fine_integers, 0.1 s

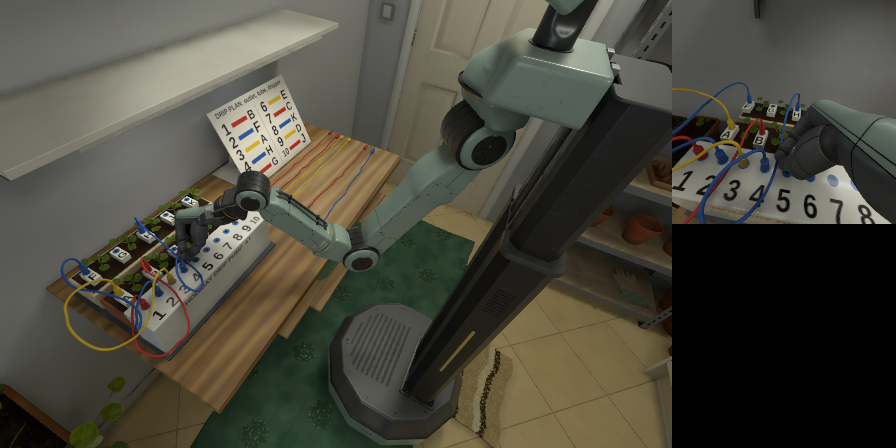R 593 379 954, 6 49 -87, 99 -13 0, 0, tips 12 49 147, 24 55 148, 8 53 80, -14 50 71. Base. Camera 78 675 1613, 27 -64 -72, -88 -47 9
59268,37907,95407,-20663,-18035,-5473,0,1199,4949,14695,2351,5536,14804,776,5274,7952,-1360,5027,7111,0,0,0

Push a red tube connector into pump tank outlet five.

59597,38585,94905,-20675,-18034,-5496,0,2210,7263,13854,2749,3695,13908,775,5323,7700,-1359,5119,6812,0,0,4
